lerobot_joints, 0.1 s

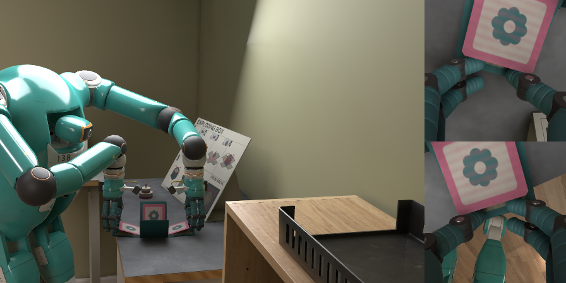R joints 61 33 -62 118 62 -101 165, 325 -48 24, 0 -1 -100, 23 -97 1, 22, tips 0 -20 145, 12 19 146, -12 19 147. L joints 78 30 -67 72 73 -85 10, 530 65 24, 1 0 -100, -69 73 -1, 22, tips 0 20 145, 12 -19 147, -12 -19 147. Torso joints 476. Base. Camera 1119 -1318 593, -35 91 -20, 93 37 3
{"right_j1.pos": 61.4, "right_j2.pos": 32.9, "right_j3.pos": -62.4, "right_j4.pos": 117.8, "right_j5.pos": 61.6, "right_j6.pos": -101.5, "right_j7.pos": 165.4, "right_grip.pos": 18, "right_thumb_x.pos": 0.0, "right_thumb_y.pos": -20.1, "right_thumb_z.pos": 145.1, "right_index_x.pos": 11.5, "right_index_y.pos": 19.1, "right_index_z.pos": 146.4, "right_middle_x.pos": -11.5, "right_middle_y.pos": 19.0, "right_middle_z.pos": 146.6, "left_j1.pos": 78.1, "left_j2.pos": 29.7, "left_j3.pos": -66.7, "left_j4.pos": 71.8, "left_j5.pos": 73.1, "left_j6.pos": -85.1, "left_j7.pos": 9.5, "left_grip.pos": 17, "left_thumb_x.pos": 0.0, "left_thumb_y.pos": 19.7, "left_thumb_z.pos": 145.4, "left_index_x.pos": 11.5, "left_index_y.pos": -19.0, "left_index_z.pos": 147.1, "left_middle_x.pos": -11.5, "left_middle_y.pos": -19.0, "left_middle_z.pos": 147.1, "t1.pos": 475.7, "forward.pos": 0.0, "left.pos": 0.0, "turn_left.pos": 0.0}

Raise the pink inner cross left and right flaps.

{"right_j1.pos": 61.8, "right_j2.pos": 32.8, "right_j3.pos": -62.1, "right_j4.pos": 117.8, "right_j5.pos": 62.0, "right_j6.pos": -101.7, "right_j7.pos": 165.5, "right_grip.pos": 18, "right_thumb_x.pos": 0.0, "right_thumb_y.pos": -20.2, "right_thumb_z.pos": 145.1, "right_index_x.pos": 11.5, "right_index_y.pos": 19.4, "right_index_z.pos": 146.6, "right_middle_x.pos": -11.5, "right_middle_y.pos": 19.3, "right_middle_z.pos": 146.7, "left_j1.pos": 78.2, "left_j2.pos": 29.9, "left_j3.pos": -66.5, "left_j4.pos": 72.6, "left_j5.pos": 73.2, "left_j6.pos": -85.5, "left_j7.pos": 10.0, "left_grip.pos": 17, "left_thumb_x.pos": 0.0, "left_thumb_y.pos": 20.2, "left_thumb_z.pos": 145.9, "left_index_x.pos": 11.5, "left_index_y.pos": -19.1, "left_index_z.pos": 147.0, "left_middle_x.pos": -11.5, "left_middle_y.pos": -18.9, "left_middle_z.pos": 147.1, "t1.pos": 475.6, "forward.pos": 0.1, "left.pos": -0.2, "turn_left.pos": 0.0}
